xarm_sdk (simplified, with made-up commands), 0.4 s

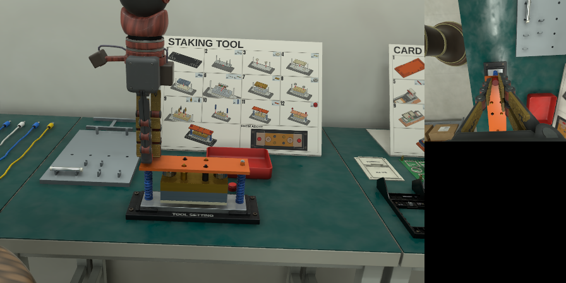R 562 -56 925, 0 0 -100, 97 22 0, 16. Camera -103 -321 1246, 90 20 -39, 23 -97 4
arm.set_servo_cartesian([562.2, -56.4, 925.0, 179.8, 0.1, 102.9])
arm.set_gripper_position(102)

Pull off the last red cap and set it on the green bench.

arm.set_servo_cartesian([562.3, -54.4, 930.2, 179.7, 0.1, 102.9])
arm.set_gripper_position(57)
